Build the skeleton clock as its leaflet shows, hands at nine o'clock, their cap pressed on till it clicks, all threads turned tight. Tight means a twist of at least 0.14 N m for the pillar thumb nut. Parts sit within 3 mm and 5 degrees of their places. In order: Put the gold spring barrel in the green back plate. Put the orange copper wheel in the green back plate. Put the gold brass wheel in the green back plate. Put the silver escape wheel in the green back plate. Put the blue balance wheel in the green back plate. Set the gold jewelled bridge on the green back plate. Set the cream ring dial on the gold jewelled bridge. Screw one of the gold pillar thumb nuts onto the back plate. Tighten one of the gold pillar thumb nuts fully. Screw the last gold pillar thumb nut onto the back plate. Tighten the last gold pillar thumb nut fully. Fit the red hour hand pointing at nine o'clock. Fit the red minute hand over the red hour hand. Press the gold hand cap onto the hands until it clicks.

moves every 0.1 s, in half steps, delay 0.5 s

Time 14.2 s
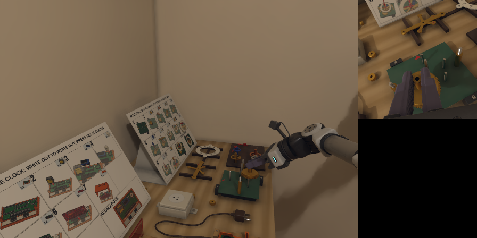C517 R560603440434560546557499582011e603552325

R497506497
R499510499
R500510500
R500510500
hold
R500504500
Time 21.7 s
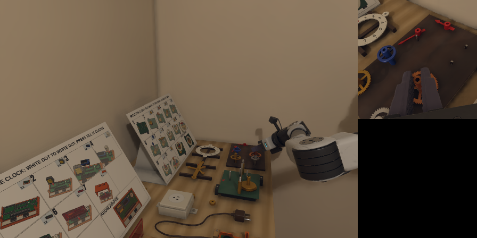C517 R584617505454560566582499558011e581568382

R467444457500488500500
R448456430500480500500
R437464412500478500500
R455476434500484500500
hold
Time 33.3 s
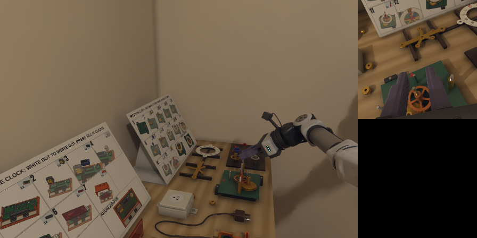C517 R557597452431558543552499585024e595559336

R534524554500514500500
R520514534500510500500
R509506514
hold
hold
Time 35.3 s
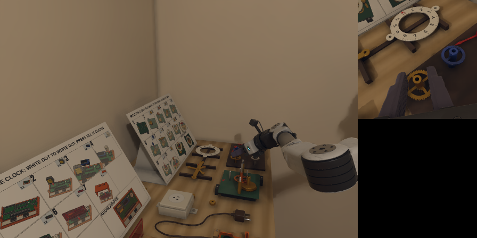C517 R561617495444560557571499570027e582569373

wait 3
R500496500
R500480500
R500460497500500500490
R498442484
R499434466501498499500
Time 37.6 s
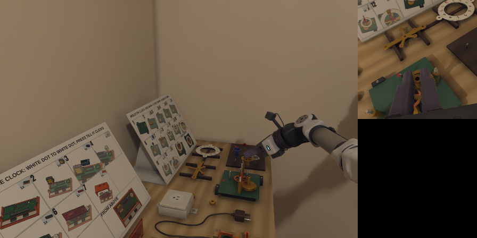C517 R561600453440560552564499577010e596556333

hold
R503502500
R503506500
R503510500
R501510499500500503500
R500510500
R500510500500500500500
R500508500
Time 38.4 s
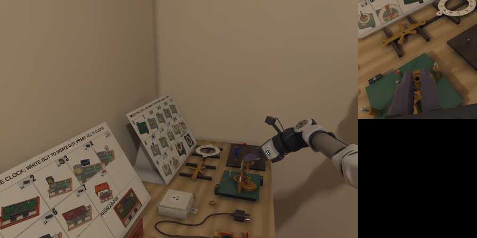C517 R562602453440561552564499577010e597559333

hold
hold
hold
R500514500
R501530499
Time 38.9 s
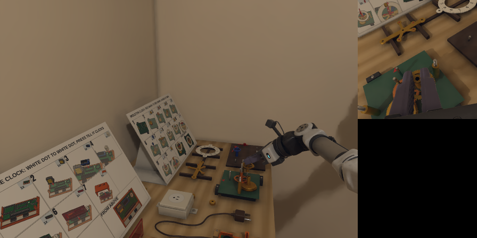C517 R562605453439560552564499577010e597561333

R503534500
R503530500
R503522500
R503518500
hold
R503504500
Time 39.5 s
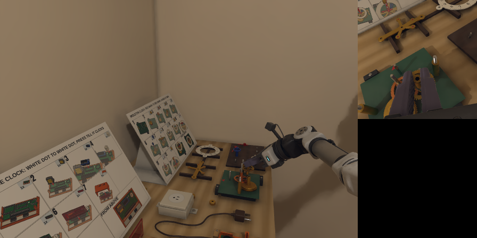C517 R562608453439560552564499577010e598563333

hold
hold
R503502500499500499511
R501500501
hold
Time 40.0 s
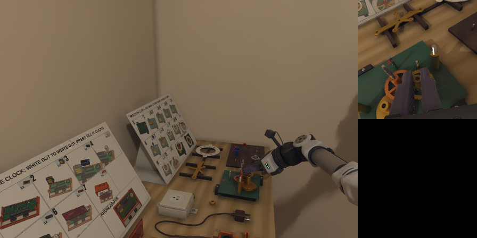C517 R562614453439560552564499577010e599566333

hold
hold
hold
R504490496
R511470491e505488486
R526456502500502500500
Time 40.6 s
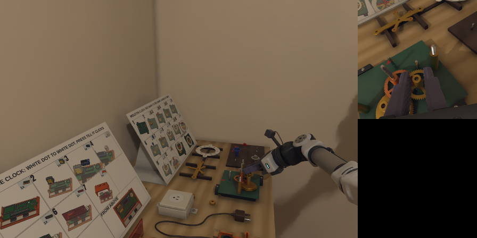C517 R562614453439560551564499577021e599566333

R546454527500506500500
R562466557500512500500
R571486579500514500500
R574500585500514500500
R575504581500514500500e465532586
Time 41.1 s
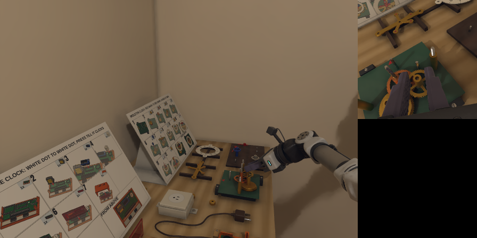C517 R563610452439560551564499577021e599565332

R566504564501512499500
R550502546501508499500
R529502528500504500500
R513500512
hold
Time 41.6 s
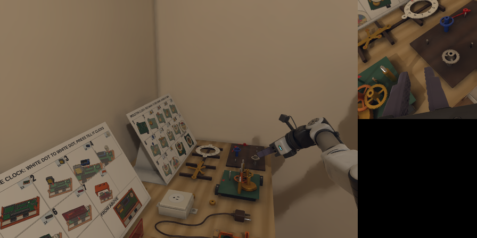C517 R581605469445560558572500569021e590565345

hold
R488510513500502500505
R475520529
R467528537
R464528540
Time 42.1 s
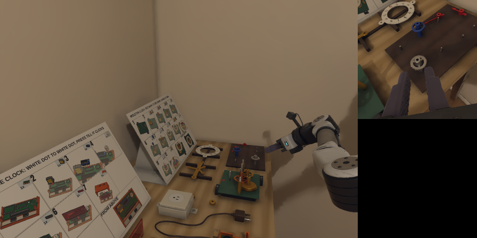C517 R590605477448560560576499565021e586570358

R470528535
R479526524
R488526516
R490524510
R494514506
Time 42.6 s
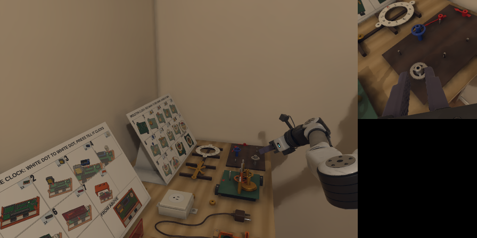C517 R584610484449561561576499565026e585571363

R499504501
hold
hold
R500500500500500500481
hold
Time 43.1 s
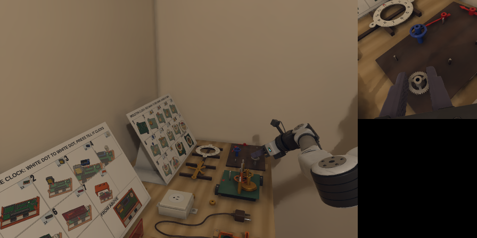C517 R580616489449561561576499565026e585573366

hold
hold
hold
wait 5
R500498500
R499482501500500500490
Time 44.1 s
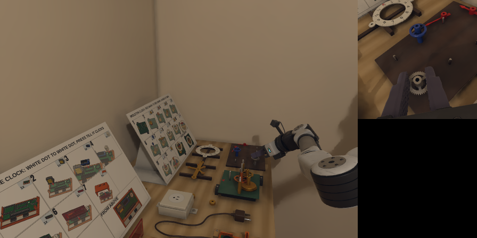C517 R580616489449560561576499565015e585573366

R497464500
R493450493500498500500e493476496
R484442485500494500500e494476486
R464444463500488500500
R445452442500482500500
R435456426500480500500
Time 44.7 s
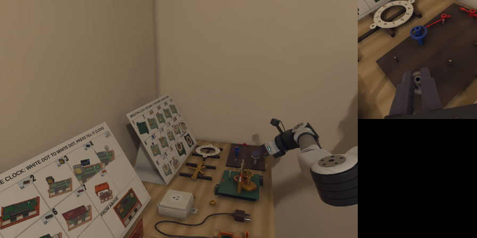C517 R580613489449560561576499565010e585573366

R436456422500478500500
R442458419500478500500
R446466420500480500500
R455498432499482501500
R468530447499486501500
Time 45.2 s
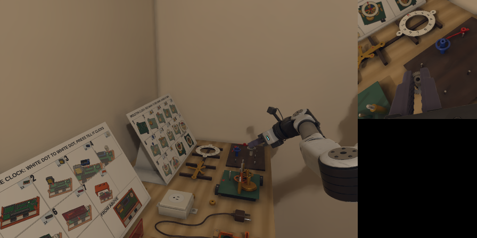C517 R571600479443561556569499572010e584566360

R484544471
R494540489
R500524500
hold
hold
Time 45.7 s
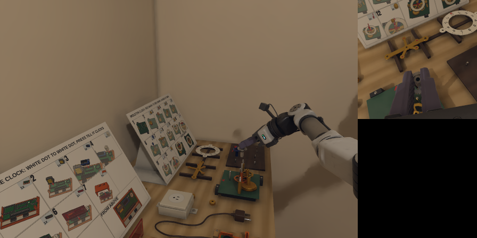C517 R557596459434561544555500583010e590561343

hold
R501504499
R504506499
R504508499
R501510499
R500512500
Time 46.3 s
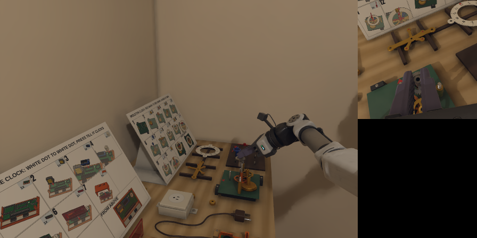C517 R556601458433560543554500584010e592563342

R500512500
hold
hold
hold
R500516500
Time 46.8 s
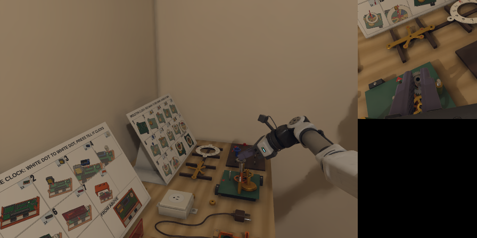C517 R557603458433560544554500584010e592565342

R500530500e508526500
R501534499e510528498
R501528499e507518498
R501524499
R501518499
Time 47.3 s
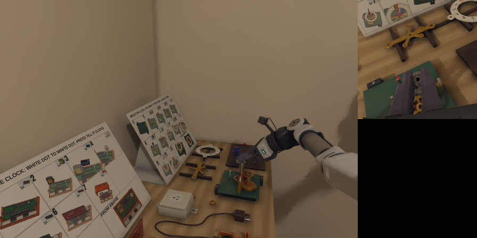C517 R557605458433560543554500584010e593566342

hold
hold
R500502500500500500510
R500502500500500500508
R500500500
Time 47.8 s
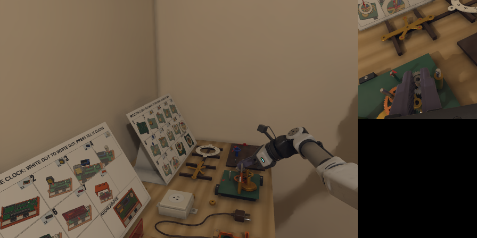C517 R557612458433560544554500584010e594570342

hold
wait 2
R503496500
R508480494
R517462494
R528442508500504500500
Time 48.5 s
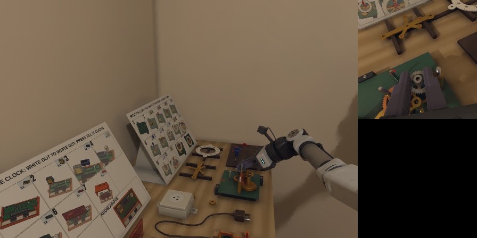C517 R557613458433560544554499584018e595571342

R539434532500510500500
R538460567500516500500
R533492598501520501500
R532514614501522501500
R533518612501522501500e472520593
R535518605501522501500
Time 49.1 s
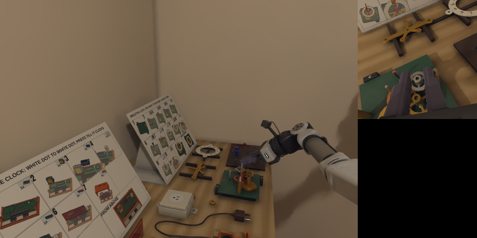C517 R560605457433560544555499583018e594567341

R536518595501520501500
R530514573501516501500
R521510551501510501500
R512504525501506501500
hold
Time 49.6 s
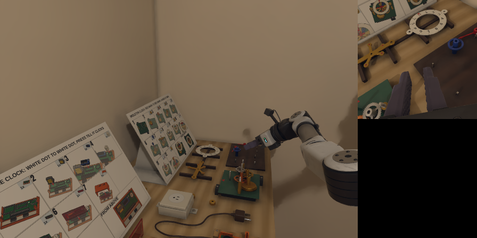C517 R570603484443559557570500571018e584568365

hold
hold
R486508514500500500509
R474516530
R465524542500500497500
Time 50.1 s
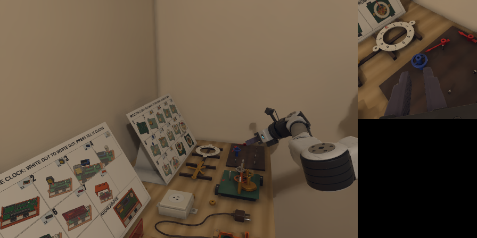C517 R576605498448558563577500564018e582569374

R463526545
R467526537
R477526527
R486526517
R492524511
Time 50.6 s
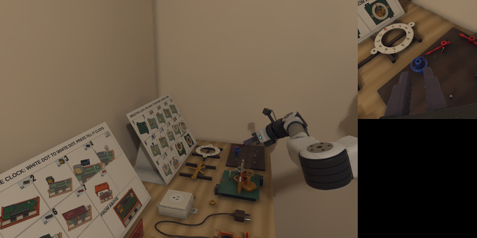C517 R573607501448558563577500564018e582569377

R494514506
hold
hold
hold
R500500500500500500480
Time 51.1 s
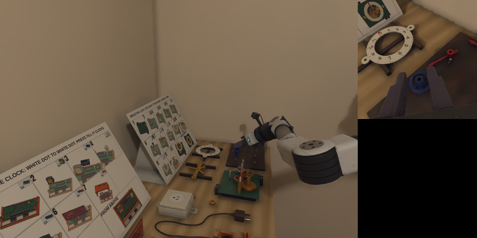C517 R566614510449559563577499564027e582571384

hold
hold
hold
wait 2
R500490500
R500472500
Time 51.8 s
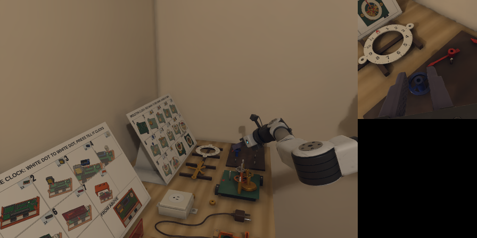C517 R565616511449559563577499564027e582572385

R497456494500498500500
R493448482500496500500
R484454456500492500500
R473468424500484500500
R467482402500480500500
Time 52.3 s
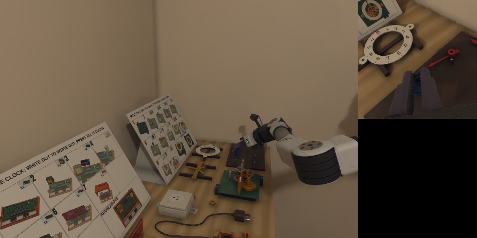C517 R565614511449559563577499564011e582572385

R464486393500478500500
R463486395500478500500e518500418
R463486395499478499500e521498423
R463486395497478500500
R464484393499478501500
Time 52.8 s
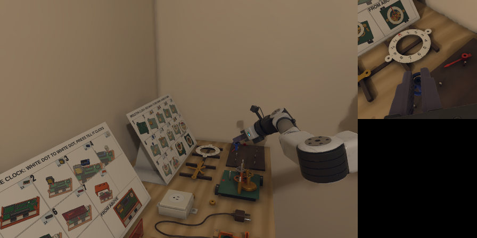C517 R561604499444559558572499570011e581566378

R465486397500478500500
R468488406500480500500
R476498427500484500500
R485516455500490500500
R494522480
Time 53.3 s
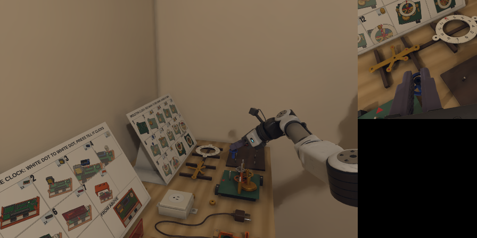C517 R552600471434559546557499582011e586565356

hold
hold
hold
R500502500
R500506500
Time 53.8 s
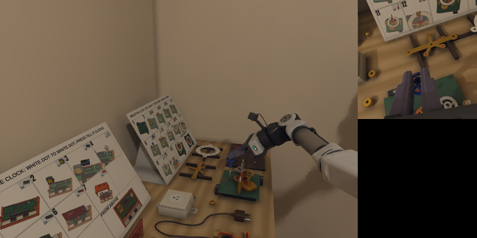C517 R546600453428559537545499589011e593564341

R500512500
R500516500
R500514500
hold
hold
hold
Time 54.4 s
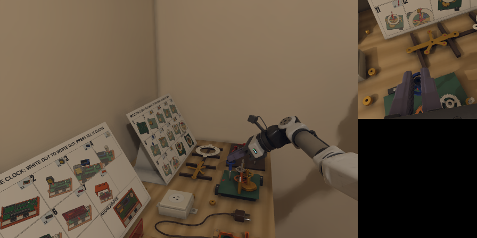C517 R546602452428559537545499589011e593565341

R500514500
R500530500499500501500
R500534500
R503530500
R501522499
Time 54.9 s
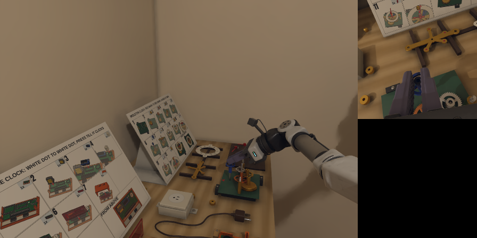C517 R546604452428559537545499589011e594566341

R500516500
R500510500
hold
hold
R500502500500500500514
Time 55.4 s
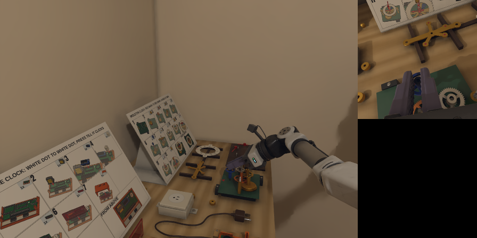C517 R546610452428559537545500589011e595570341

hold
R500500500
hold
hold
hold
R503490500
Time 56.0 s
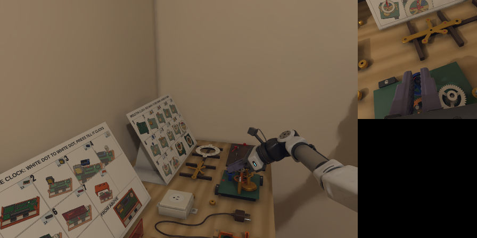C517 R546612452427558537545500589011e595571341

R507472498500500497500
R495462514499500496500
R467466543496500493500e466478547
R441476568494500492500e453476574
R429484576494498489500
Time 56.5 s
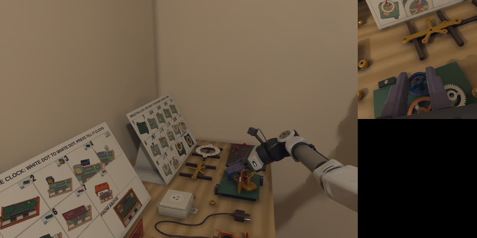C517 R546612452428558537545500589025e595571341

R432498574496498490500
R440518565496500490500
R457538548
R478544523499500499500
R494536506
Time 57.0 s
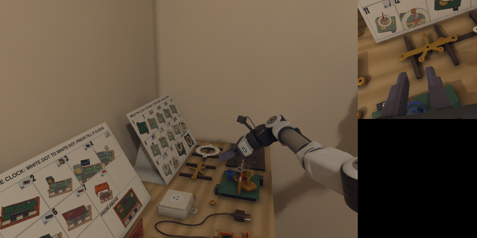C517 R538605462431563535545500589025e589566349

R499518499500500500500
hold
hold
hold
R485510507500500500493
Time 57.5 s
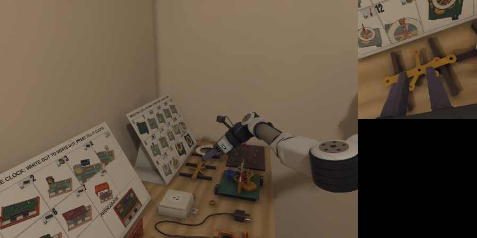C517 R527611474434568532544500590025e582565367

R468522516
R454532522
R452534524501502499500
R459532519
R471530513
R480528509
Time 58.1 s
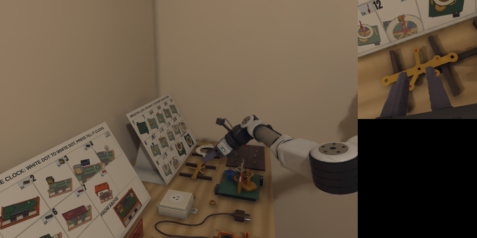C517 R526613475434568532544500590025e583566368

R486524506
R493514504
R499506501
hold
hold
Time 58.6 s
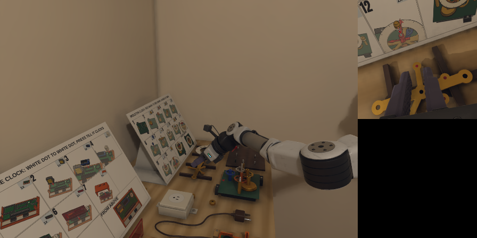C517 R515622480435569533545499589018e582569377

R500498500500500500482
hold
hold
hold
hold
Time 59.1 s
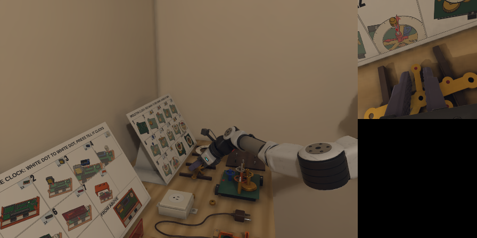C517 R513625481435569533545499589018e582570378

hold
R500498500
R500484500
R500466500
R507448493
R518440484
R542444465
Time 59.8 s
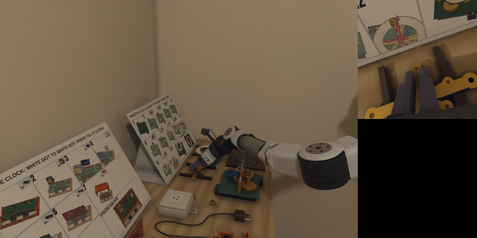C517 R513625481435569533545499589007e582570378

R563454449
R574460441
R574460441
R575462439
R575462439
